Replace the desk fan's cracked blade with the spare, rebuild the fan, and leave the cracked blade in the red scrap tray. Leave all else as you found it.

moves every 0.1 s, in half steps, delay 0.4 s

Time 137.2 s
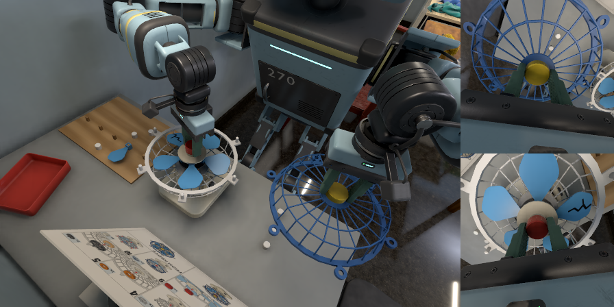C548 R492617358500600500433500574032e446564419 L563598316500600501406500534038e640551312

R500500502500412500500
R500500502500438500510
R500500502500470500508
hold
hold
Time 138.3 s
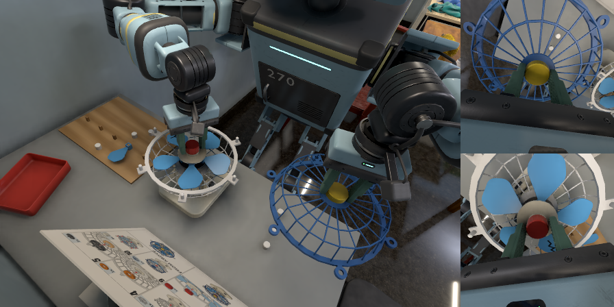C548 R492617358500600500411500455040e445566419 L563598316500600501406500534038e640551312

R500500500500612498500
R500502500500612500500
R500500500500612500500e500486502
R500498500500612500500
R500498500498612500500
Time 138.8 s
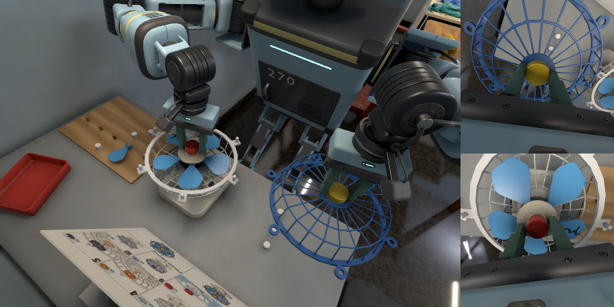C548 R492617358500600500407500538040e445565419 L563598316500600500406500534038e640551312

R500500500498610498500
R500500500500610498500e498490504
R500500500500612498500
R502500500500612500500
R500500500500612500500e500490500
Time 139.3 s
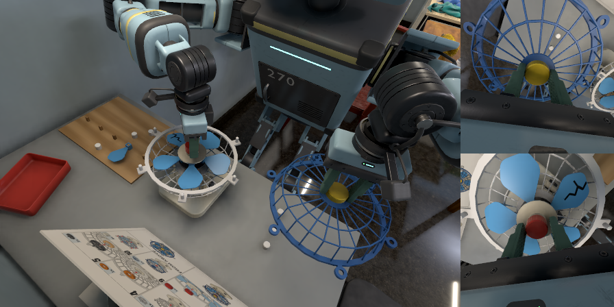C548 R492617358500600499486501599040e446563419 L563598316500600501406500534038e640551312

R500500500500612500500
R500498500500612498500
R500500500500612498500e504486500
R500500500500612500500
R500500500500612500500
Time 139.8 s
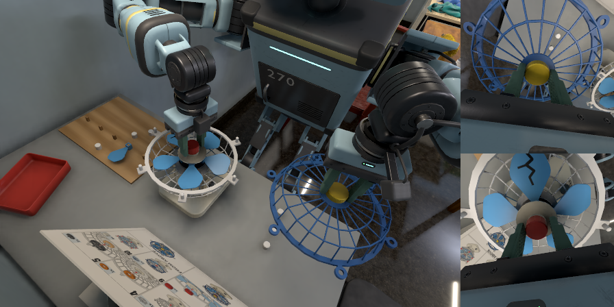C548 R492617358500600500578500562040e446561420 L563597316500600500406500534038e640551312

R500500500500610500500
R500500500498610500500e502486502
R500500500498604500500
R500500500500566500500
R500500500
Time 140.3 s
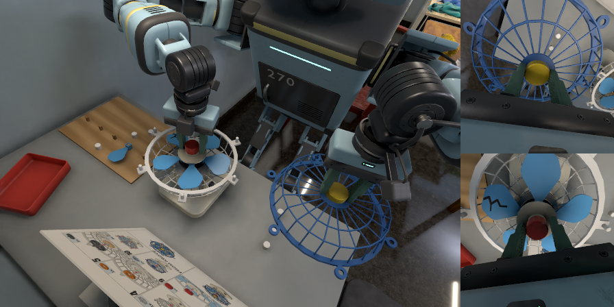C548 R492617358500600500593500464040e446558420 L563598316500600501406500534038e640551312

hold
R500500500500500500460
hold
hold
hold
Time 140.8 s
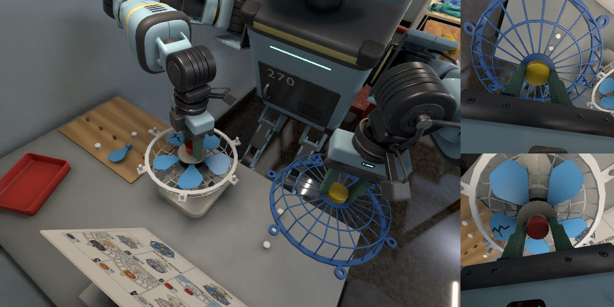C548 R492617358500600500556500417040e447556420 L563598316500600501406500534038e640551312

R500500502500492500500
R500500502500454500500
R500500502500412500500e498504502
R500500502500392500500
R500500500500390502500
